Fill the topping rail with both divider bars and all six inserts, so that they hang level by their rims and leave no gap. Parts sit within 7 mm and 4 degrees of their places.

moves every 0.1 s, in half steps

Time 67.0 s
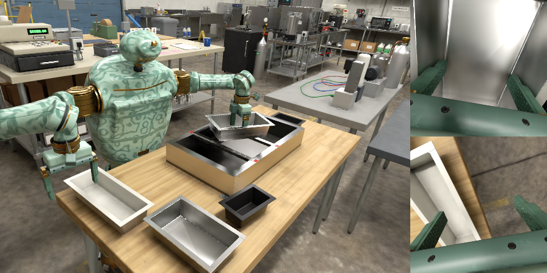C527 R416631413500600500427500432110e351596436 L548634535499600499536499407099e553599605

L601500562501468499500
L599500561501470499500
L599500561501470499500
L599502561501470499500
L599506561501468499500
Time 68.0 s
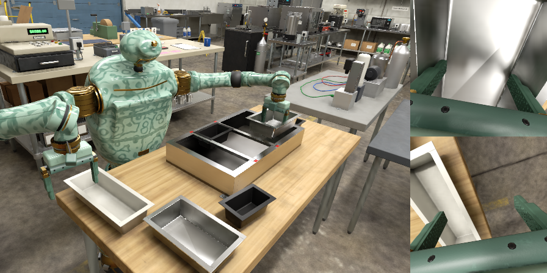C527 R416631413500600500427500432110e351596436 L593639561500600498575499434099e549599618

hold
hold
hold
L497516497501500499500
L497538492503500497500
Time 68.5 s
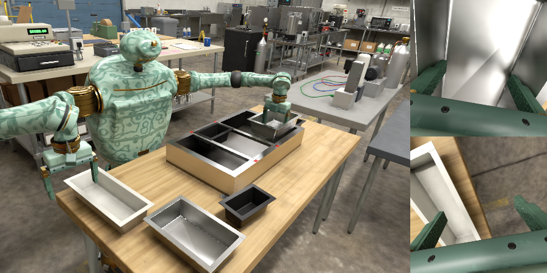C527 R416631413500600500427500432110e351596436 L594641561501600499575499434099e549600618

L497554492
L497558497
L499552501
L499540501
L499522501
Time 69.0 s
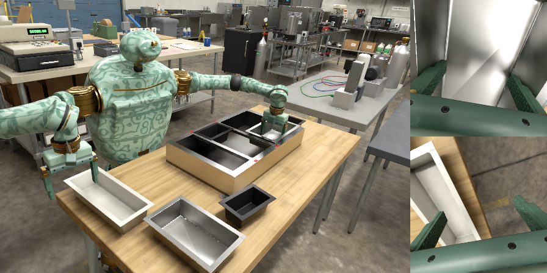C527 R416631413500600500427500432110e351596436 L594655560501600500575499434099e549604618

L499508501500500500490
L499496501501500499490
L499496501501500499491
hold
hold
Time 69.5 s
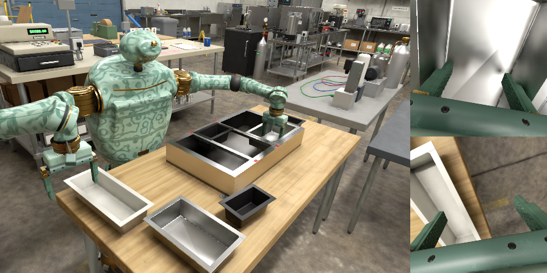C527 R416631413500600500427500432110e351596436 L593656560502600500575499434080e549604618

R500500503500490500460 L500472500
R502500507500480500460 L500442500499500501500
R503500511500470500460 L499414499
R505502513500464500477 L497406500500500503500
R505502513500460500500 L499420499500500503500
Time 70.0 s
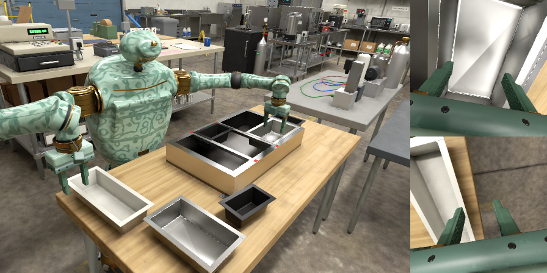C527 R416632415500600500442500419047e351596436 L593640560501600500575499434080e550600617

R505502513500460500500 L499446499
R505500513500460500500 L500472500
R505502513500460500500 L499490501
R505502513500460500500
R505502513500460500500
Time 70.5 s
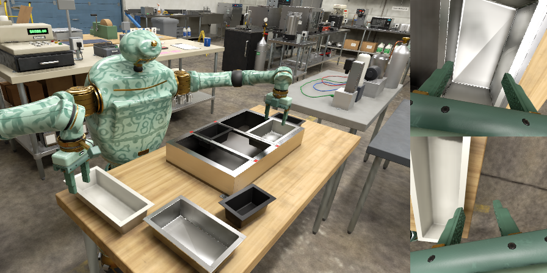C527 R418633417500600500474500403047e351596436 L593633560500600500575500434080e550597615

R506500514500460500500
R506502514499460501500
R505502513499460501500
R505502513500460500500
R505502513500460500500
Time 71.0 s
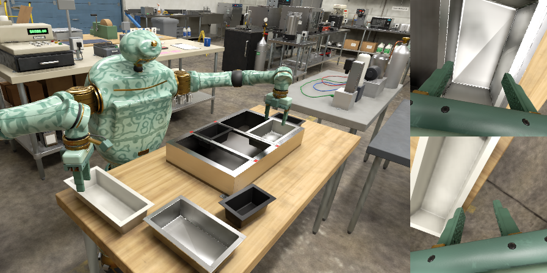C527 R419633421500600500510500401047e352596436 L593633560500600500575500434080e550597615

R505502513500460500500
R505502513500460500500
R503502514500460500500
R503502514500460500500
R505502513500460500500
